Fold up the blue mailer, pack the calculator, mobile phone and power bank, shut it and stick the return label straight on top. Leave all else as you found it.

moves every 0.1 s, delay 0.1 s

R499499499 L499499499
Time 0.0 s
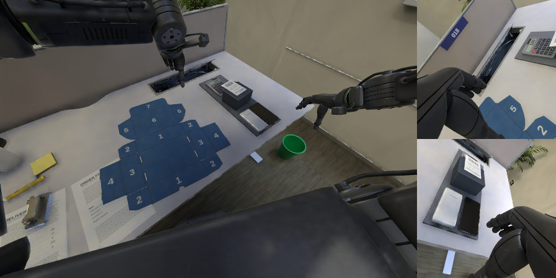C557 R588593334500600500476500597081t513490603i518589604m503590605r489590602l476588586e599493263 L475568357500600500524500403081t513510603i518411604m503410605r489410602l476412586e422514286

R499497499 L499498499
R500493499e500494501 L499493499e501494501
R500486499e501487501 L499486498e501487501
R500478499e501480501 L499478498e500479501
R499471498e498473501 L499472498e500475500
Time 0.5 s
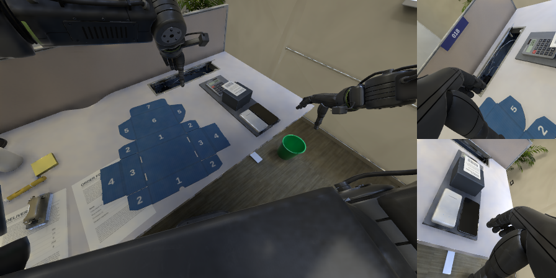C557 R588593334500600500476500597081t513490603i518589604m503590605r489590602l476588586e598492263 L475568357500600500524500403081t513510603i518411604m503410605r489410602l476412586e422513285

R499466498e493467501 L499466499e501472500
R499467499e495468501 L499467499e501472500
R499469499e497471502 L499469499e501473500
R499471499e499473501 L500471499e501474501
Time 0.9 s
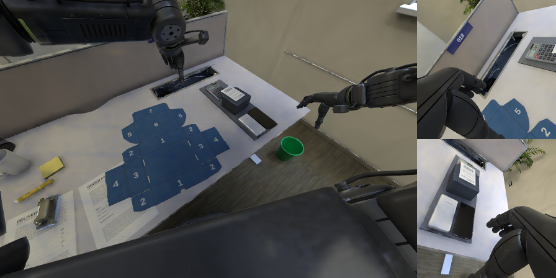C557 R588591334500600500477500597081t513490603i518589604m503590605r489590602l476588586e597491263 L475566357500600500524500403081t513510603i518411604m503410605r489410602l476412586e422512285

R500473499e501474502 L500473499e501474501
R499473499e501474502 L499473498e500474501
R499473499e501474502 L499473498e500473501
R499472499e501473502 L499473498e500473501
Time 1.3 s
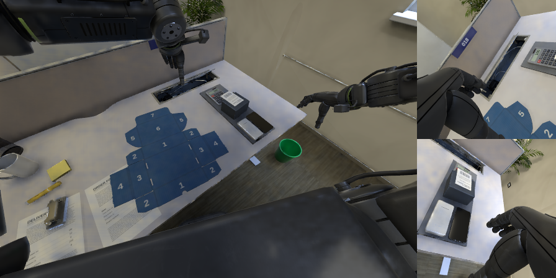C557 R588592334500600500477500597081t513490603i518589604m503590605r489590602l476588586e597491263 L475566357500600500524500403081t513510603i518411604m503410605r489410602l476412586e422512285

R499471498e500472501 L499471499e501472501
R499471498e500472501 L499471499e501472501
R499471498e500473501 L499471499e501473501
R500472499e500473502 L499472498e501474501
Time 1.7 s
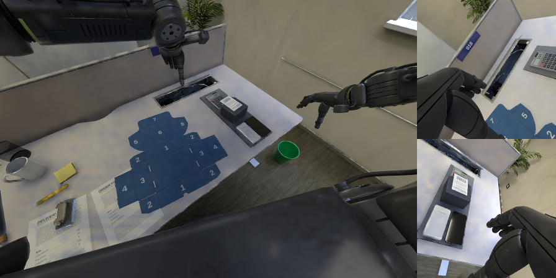C557 R588592334500600500477500597081t513490603i518589604m503590605r489590602l476588586e597491263 L475566357500600500524500403081t513510603i518411604m503410605r489410602l476412586e422512285

R500472499e500474502 L499473498e500474501
R499475499e503476502 L499476498e500475501
R499480499e507481503 L499481499e501477502
Re506488503 L499488499
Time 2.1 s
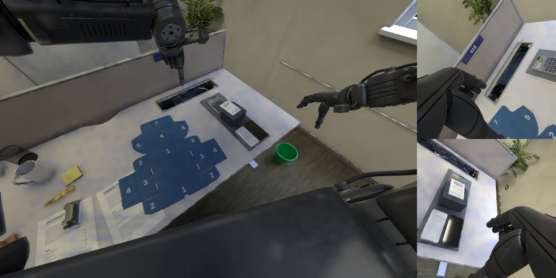C557 R588592334500600500477500597081t513490603i518589604m503590605r489590602l476588586e598491263 L475567357500600500524500403081t513510603i518411604m503410605r489410602l476412586e422513285

R499494498
hold
L499498498
R499498499 L499498498
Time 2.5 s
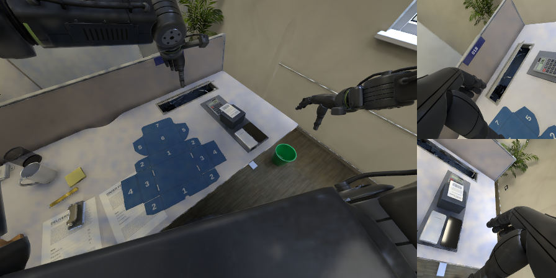C557 R588594334500600500477500597081t513490603i518589604m503590605r489590602l476588586e599493263 L475568357500600500524500403081t513510603i518411604m503410605r489410602l476412586e422514285

hold
hold
B500500502
B502498513
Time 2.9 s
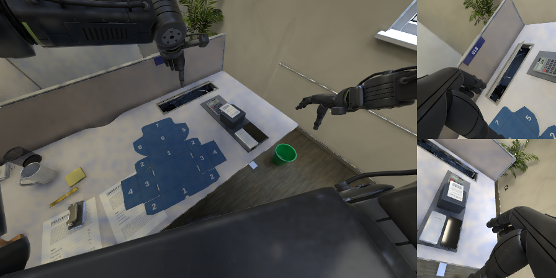C557 R588593334500600500477500597081t513490603i518589604m503590605r489590602l476588586e599493263 L475568357500600500524500403081t513510603i518411604m503410605r489410602l476412586e422514285

B505496531
B507494548
B508493557
B508493558
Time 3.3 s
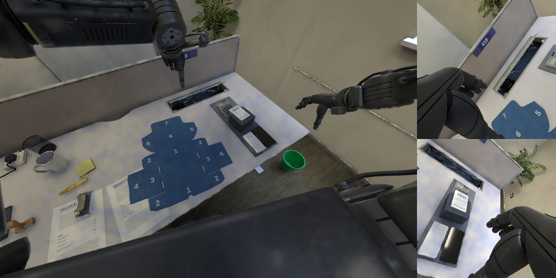C557 R587593334500600500477500597081t513490603i518589604m503590605r489590602l476588586e598493263 L475568357500600500524500403081t513510603i518411604m503410605r489410602l476412586e422514286

B508493552
B506495539
B503497521
hold
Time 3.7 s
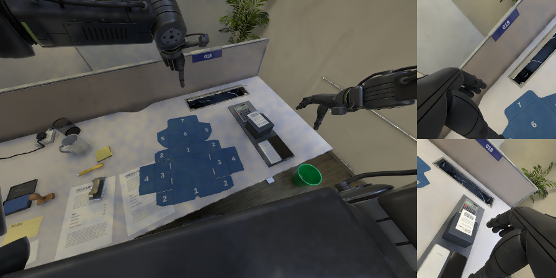C557 R588593334500600499477501597081t513490603i518589604m503590605r489590602l476588586e599493262 L475568357500600500524500403081t513510603i518411604m503410605r489410602l476412586e422514285

hold
hold
R499499499
hold
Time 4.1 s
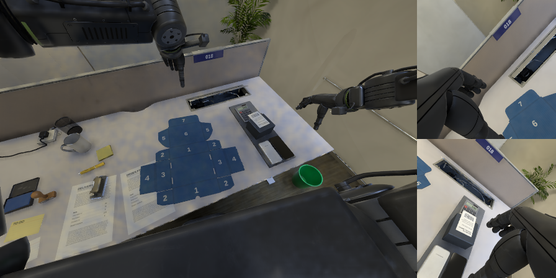C557 R588593334500600500477500597081t513490603i518589604m503590605r489590602l476588586e598493263 L475568357500600500524500403081t513510603i518411604m503410605r489410602l476412586e422514286

hold
hold
hold
hold
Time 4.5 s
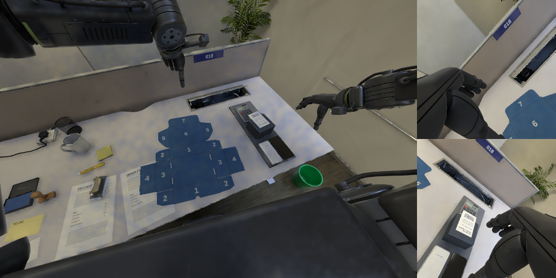C557 R588593334500600500477500597081t513490603i518589604m503590605r489590602l476588586e598493263 L475568357500600500524500403081t513510603i518411604m503410605r489410602l476412586e422514285

Li499500500m500507500r500502500
Li497500500m500525495r500521501l501508504
Li496500500m501545478r501546487l503534504
Li496500500m502544461r502551465l506553487
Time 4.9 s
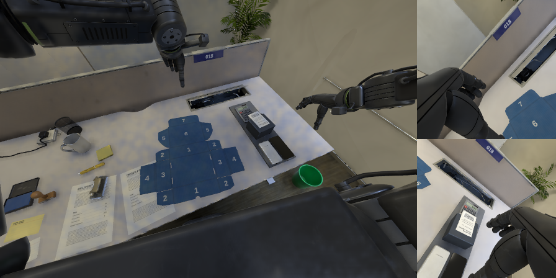C557 R588593334500600500477500597081t513490603i518589604m503590605r489590602l476588586e599493263 L475568357500600500524500403075t513510603i515411604m504436600r490432602l477423590e422514285

Lm501527463r502535454l505545465
Lm500510481r501513466l503523463
Lm500502494r501502488l500503477
Lm500501497r500500498l500499491
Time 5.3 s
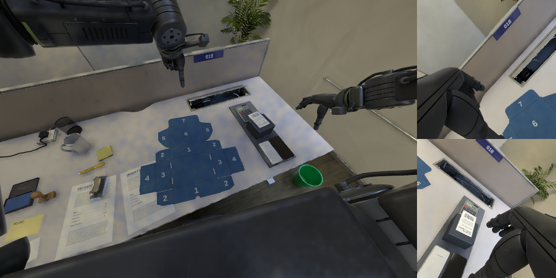C557 R588593334500600500477500597081t513490603i518589604m503590605r489590602l476588586e598493263 L475568357500600500524500403060t513511603i513412604m505463566r491467558l482468555e422514285

Lr500500498
Ri499500500m500493500r500498500 Ll501500497
Ri497500500m500474495r500479500l501492504
Ri496500500m501455478r501453487l503466504 Ll500500499
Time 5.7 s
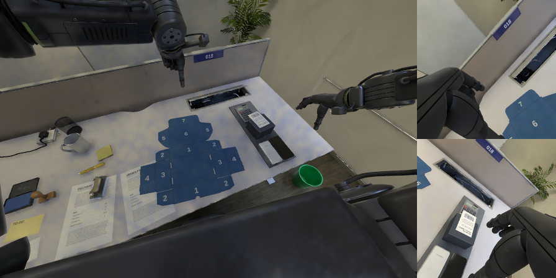C557 R588593334500600500477500597081t513490603i517589604m503581605r489585603l477587586e598493263 L475568357500600500524500403060t513511603i513412604m505464563r492467556l482467550e422514285

Ri496500500m502456461r502449465l506447486
Rm501473463r502466454l505455465
Rr501489468l503477463
Rr501499485l500497477
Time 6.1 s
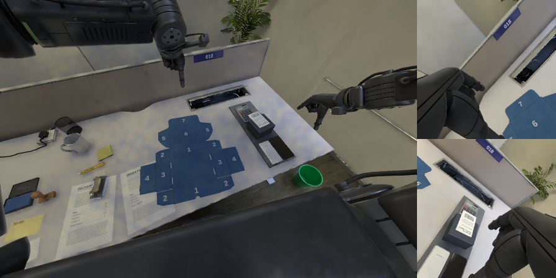C557 R588593334500600500477500597060t513489603i513588604m505537565r491534560l482532560e598493263 L475568357500600500524500403060t513511603i513412604m505464563r492467556l482467550e422514285

Rl500501491
Rr500500498
Rr500500498l501500498 L500502498499502500500
Rr500500499 L503506497497506499500e498510505
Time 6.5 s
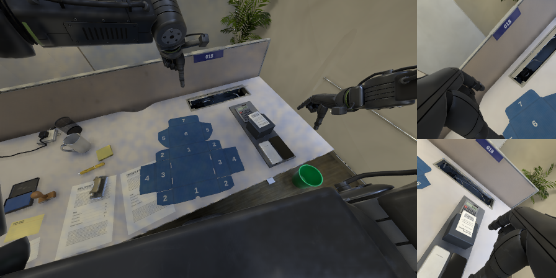C557 R588593334500600500477500597060t513489603i513588604m505537563r492534556l482533551e598493263 L475568357500600500523500403060t513511603i513412604m505464563r492467556l482467550e422514285

Rl500500499 L506513497494511498500e494520508
L508521496492518497500e489532511
L509528495490524496500e486544513
L507533495490530494500e481557512
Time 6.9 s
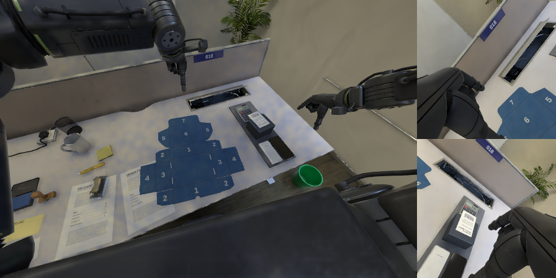C557 R588593334500600500477500597060t513489603i513588604m505537563r492534556l482533550e598493263 L478574356501600491506491401060t513511603i513412604m505464563r492467556l482467550e419523288

L503538495490534492500e479566509
L496543496493537489500e477576504
L486549498496538488500e478583497
L474556499501537487500e477588488
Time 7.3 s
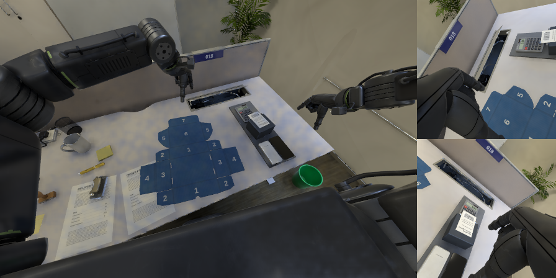C557 R588593334500600500476500597060t513489603i513588604m505537563r492534556l482533550e599493263 L478588354506598480465483408060t513511603i513412604m505464563r492467556l482467550e412546290

L462563499505534487500e478588478
L451571496508530488500e480587469
L441577491511526490500e482582460
L434583485513522493500e484575453
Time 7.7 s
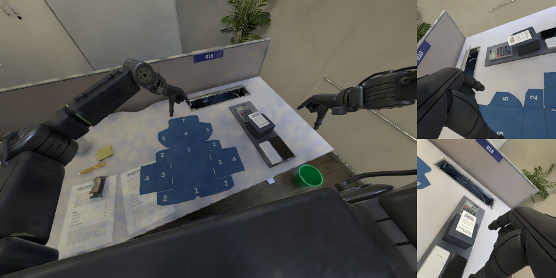C557 R588593334500600500476500597060t513489603i513588604m505537563r492534556l482533550e599493263 L465609354513598483433496426060t513511603i513412604m505464563r492467556l482467550e405574282

L431584478514518496500e487566449
L430583472514514499500e489556447
L433577467513512502500e491546449
L439568465512509504500e493536453
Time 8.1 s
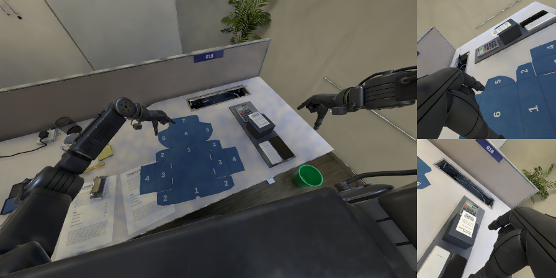C557 R588593334500600500476500597060t513489603i513588604m505537563r492534556l482533550e599493263 L443637347514599496421509440060t513511603i513412604m505464563r492467556l482467550e401594265

L448556467510507505500e495527460
L459542472507505505500e496518469
L472528479505504504500e497511480
L484515487e499506489
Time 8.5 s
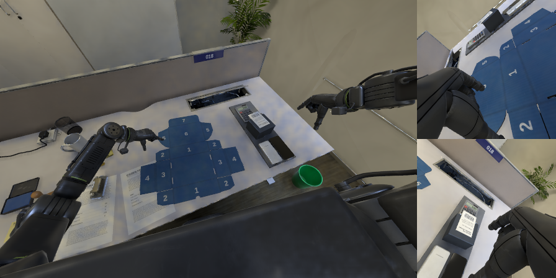C557 R588593334500600500477500597060t513489603i513588604m505537563r492534556l482533550e599493263 L428652338510599505416511447060t513511603i513412604m505464563r492467556l482467550e399602253

hold
hold
L500500499
hold
hold
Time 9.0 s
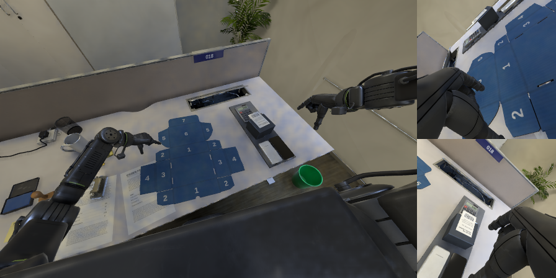C557 R588593334500600500477500597060t513489603i513588604m505537563r492534556l482533550e599493263 L426654337509599506415510448060t513511603i513412604m505464563r492467556l482467550e399602251

hold
hold
hold
L500499498
hold
hold
L500499499
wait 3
R500500500501499500500
R501503503502498499500
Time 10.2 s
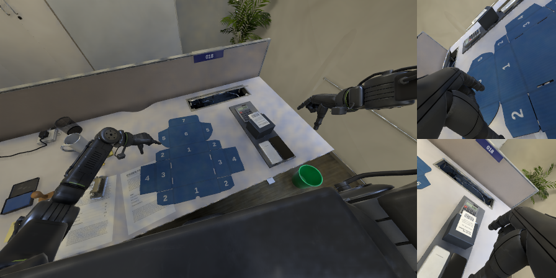C557 R588593334500600500476500597060t513489603i513588604m505537563r492534556l482533550e599494263 L426654337509599506415510448060t513511603i513412604m505464563r492467556l482467550e399602251

R502506507504496499500
R503510512506493498500
R503514516508491498500
R503519521510489497500
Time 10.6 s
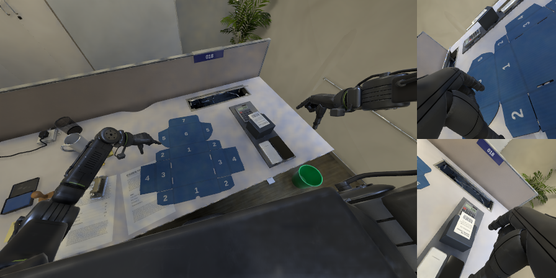C557 R589596337501600504471496596060t513489603i513588604m505537563r492534556l482533550e605500264 L426654337509599506415510448060t513511603i513412604m505464563r492467556l482467550e399602251

R501523524512487496500e538554502
R497528528513486494500e539565503
R491534530513485493500e536576506
R484539532513484492500e530586510
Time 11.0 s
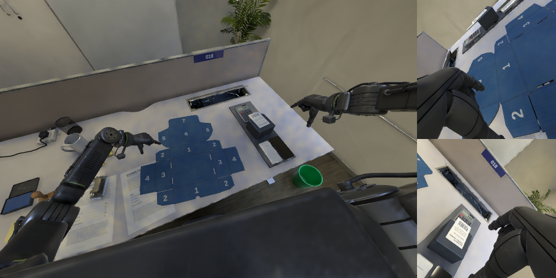C557 R589604346504598518457486589060t513489603i513588604m505537563r492534556l482533550e617519265 L426654337509599506415510448060t513511603i513412604m505464563r492467556l482467550e399603251

R474543534513482492500e521593516
R463545535512480491500e512597520
R450546535512479491500e498601525
R438544534511477491500
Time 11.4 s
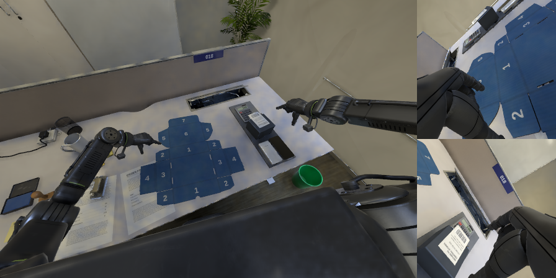C557 R580618358508594532438479576060t513489603i513588604m505537563r492534556l482533550e622549270 L426654337509599506415510448060t513511603i513412604m505464563r492467556l482467550e399603251

R429542533509477491500
R431546528502480491500e461588534
R438553520491483491500e451580535
R440556508482482493500e444570533
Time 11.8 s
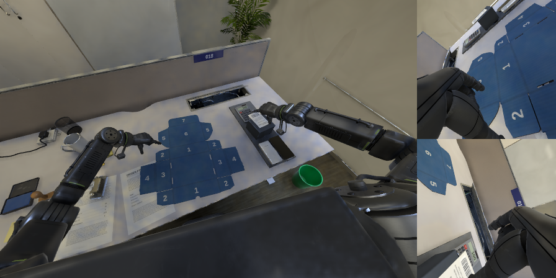C557 R560633369508591540420482558060t513489603i513588604m505537563r492534556l482533550e612579281 L426654337509599506415510448060t513511603i513412604m505464563r492467556l482467550e399602251

R435551496477479497500e440559532
R429542485477474501500e439548529
R427530479480472505500e442537525
R430519476484472508500e447528521
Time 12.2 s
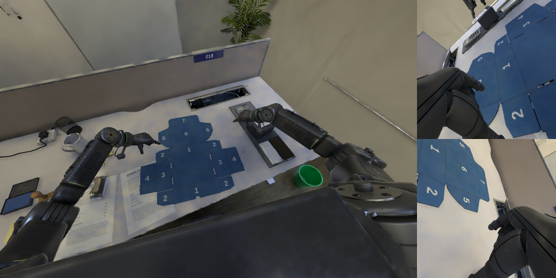C557 R539650367505598518408497539060t513489603i513588604m505537563r492534556l482533550e593596290 L426654336509599506415510448060t513511603i513412604m505464563r492467556l482467550e399602251

R438510477487475509500e453520517
R449504480491479508500e462515513
R464501484494485507500
R479499490496491504500
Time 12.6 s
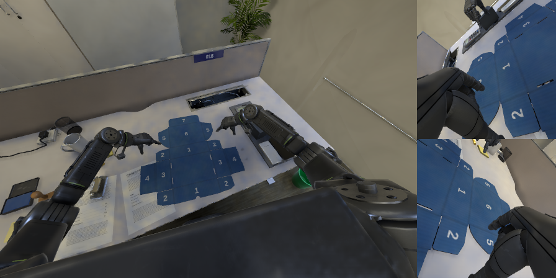C557 R519654360493600504401492513060t513489603i513588604m505537563r492534556l482533550e580602294 L426654336509599506415510448060t513511603i513412604m505464563r492467556l482467550e399602251

R490499495498495502500
hold
hold
hold
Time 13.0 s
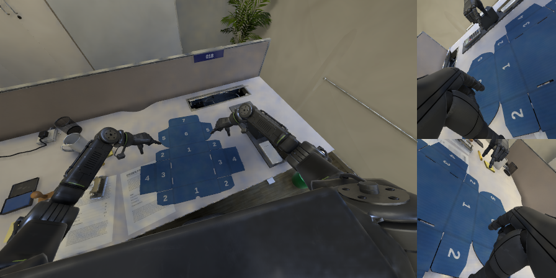C557 R515654358490599501401490507060t513489603i513588604m505537563r492534556l482533550e578602295 L426654336509599506415510448060t513511603i513412604m505464563r492467556l482467550e399602251

hold
hold
R501499498
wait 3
R500503498t500502501i500498501 L501504499t500498501i500502501
